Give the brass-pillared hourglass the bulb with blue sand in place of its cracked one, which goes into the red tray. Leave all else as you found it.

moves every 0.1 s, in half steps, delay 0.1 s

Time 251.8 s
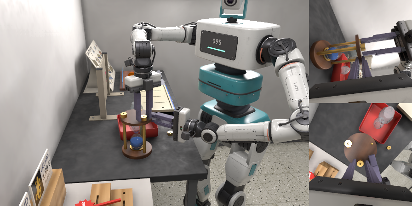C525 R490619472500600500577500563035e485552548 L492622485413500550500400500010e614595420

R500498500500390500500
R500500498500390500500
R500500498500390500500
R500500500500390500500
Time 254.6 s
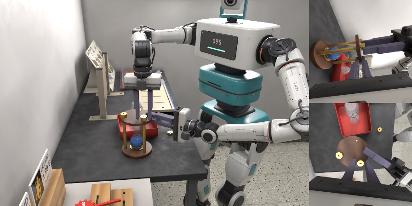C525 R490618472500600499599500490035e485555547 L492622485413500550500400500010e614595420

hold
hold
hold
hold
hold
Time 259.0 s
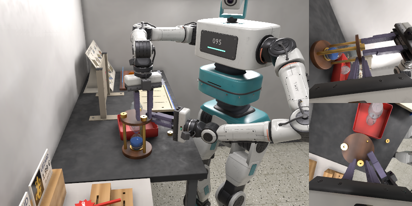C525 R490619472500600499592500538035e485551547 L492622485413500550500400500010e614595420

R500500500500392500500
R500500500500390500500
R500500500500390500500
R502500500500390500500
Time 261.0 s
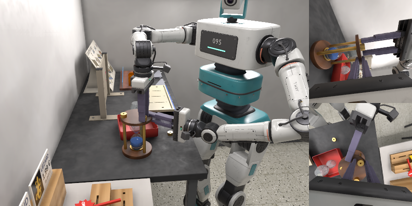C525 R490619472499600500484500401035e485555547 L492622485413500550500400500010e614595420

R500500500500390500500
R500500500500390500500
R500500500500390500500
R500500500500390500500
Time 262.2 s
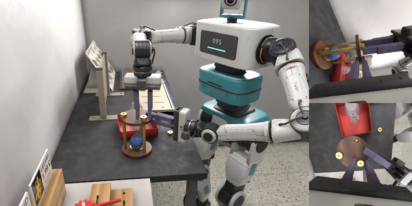C525 R490619472500600499599500490033e485555547 L492622485413500550500400500010e614595420

hold
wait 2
R500500500500546500500
R500500500500592500500
R500500500500608500500
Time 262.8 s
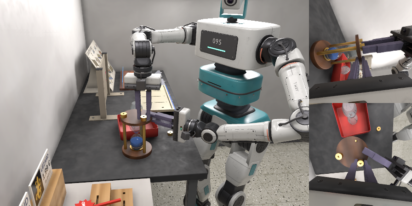C525 R490619472500600499597499476025e485555548 L492622485413500550500400500010e614595420

R498500500500610500500
R498500500500610500500
R498500500502610500500
R498500500502610500500
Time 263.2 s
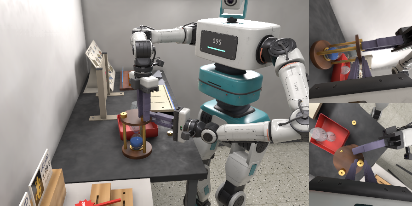C525 R490619472500600499548499413025e485555548 L492622485413500550500400500010e614595420

R498500500500610500500
R498500502500610500500
R498500502502610500500
R498500502502610498500
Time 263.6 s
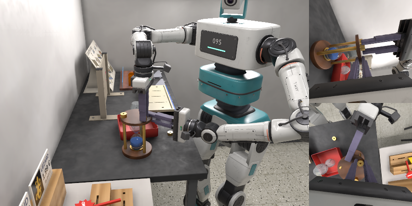C525 R490619472499600499468499405025e485555547 L492622485413500550500400500010e614595420

R498500502500610498500
R498500502502612500500
R498500504502612498500
R500500504500610498500
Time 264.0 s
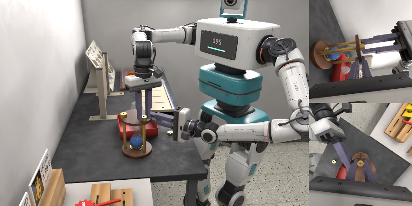C525 R490619472499600500408499460025e485555547 L492622485413500550500400500010e614595420

R500500504502610498500e500494502
R500502502502610498500
R500500502500610498500
R500500502500610498500
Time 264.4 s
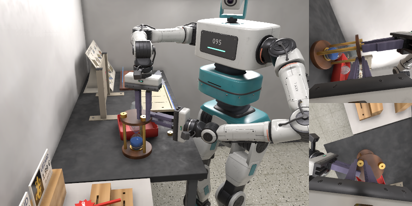C525 R490619472499600500409499542025e486554547 L492622485413500550500400500010e614596420

R502500502500610498500
R502500502500610498500
R502500502500610498500
R502500502500610498500
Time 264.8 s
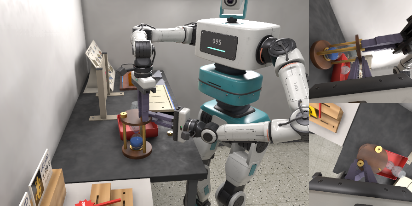C525 R489619472500600500470500595025e486553547 L492622485413500550500400500010e614596420

R502500500500610498500
R502500500498610498500
R502500500498608498500
R502500500500608500500
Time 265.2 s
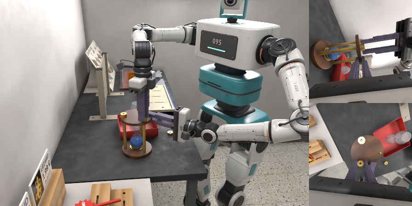C525 R489619472500600500550500586025e485553547 L492622485413500550500400500010e614596420

R502500500500602500510
R502500500500564500500
hold
hold
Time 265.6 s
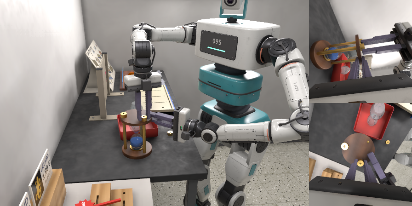C525 R490619472500600500594500535025e485552547 L492622485413500550500400500010e614596420

hold
hold
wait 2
R500500500500456500500
R500500500500410500500
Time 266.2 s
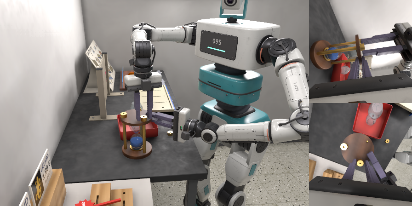C525 R490619472500600500594500535035e485552547 L492622485413500550500400500010e614596420

R500502500500394500500
R500500498500394500500
R500500498498392500500
R500500500498392500500
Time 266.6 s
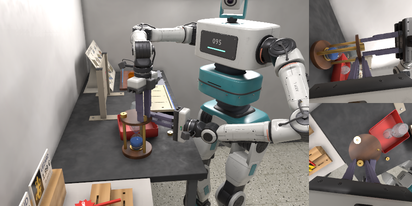C525 R490619472500600500546500589035e486553547 L492622485413500550500400500010e614596420

R498500500500394500500
R498500500500392500500
R500500500500392500500
R500500500500394500500
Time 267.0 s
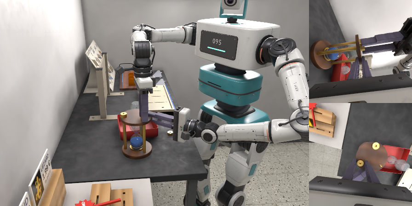C525 R490619472501600500467500594035e485554547 L492622485413500550500400500010e614596420

R500500500500394500500
R500502500500392500500
R500500500500392500500
R500500500498392500500
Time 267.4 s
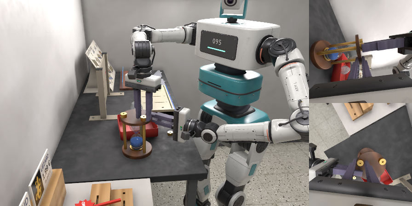C525 R490619472500600501409500541035e486554547 L492622485413500550500400500010e614596420

R500500500498394500500
R500500500500394500500
R500500498500392500500
R500500498500392500500
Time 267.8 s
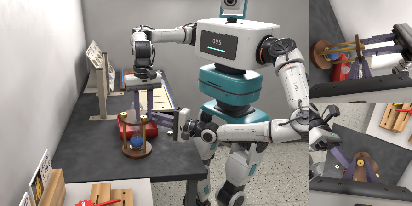C525 R490619472500600500407500462035e485555547 L492622485413500550500400500010e614595420

R500500500500394500500
R500500500500394500500
R500500500500392500500
R500500500500392500500
